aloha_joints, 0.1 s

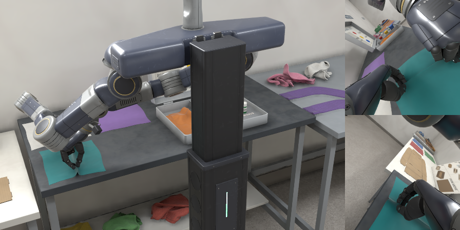R joints -43 62 -72 46 57 -46 2, 281 373 29, 0 0 -100, 8 100 0, 0, tips 16 34 124, 23 50 124, 6 47 125, -10 43 56, -22 42 51. L joints 66 57 -73 61 91 -96 -103, 442 358 28, 0 -3 -100, 8 100 -3, 0, tips 17 -50 120, 23 -63 124, 6 -63 124, -10 -43 56, -22 -42 51. Torso joints 636. Base. Camera -1145 629 924, 81 -38 -45, -44 -90 -3
[1.147, 0.990, -1.271, 1.063, 1.587, -1.678, -1.794, 0.00, 0.017, -0.050, 0.120, 0.023, -0.063, 0.124, 0.006, -0.063, 0.124, -0.010, -0.043, 0.056, -0.022, -0.042, 0.051, -0.754, 1.090, -1.248, 0.807, 0.989, -0.803, 0.031, 0.00, 0.016, 0.034, 0.124, 0.023, 0.050, 0.124, 0.006, 0.047, 0.125, -0.010, 0.043, 0.056, -0.022, 0.042, 0.051, 0.636, 0.000, 0.000, 0.000]

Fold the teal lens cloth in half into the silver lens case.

[1.154, 1.008, -1.254, 1.100, 1.594, -1.702, -1.753, 0.00, 0.017, -0.056, 0.118, 0.022, -0.058, 0.123, 0.006, -0.059, 0.123, -0.010, -0.043, 0.055, -0.021, -0.041, 0.051, -0.744, 1.114, -1.235, 0.835, 0.998, -0.851, 0.038, 0.00, 0.017, 0.052, 0.118, 0.021, 0.044, 0.122, 0.005, 0.038, 0.120, -0.010, 0.042, 0.056, -0.021, 0.042, 0.051, 0.636, 0.000, 0.000, 0.000]
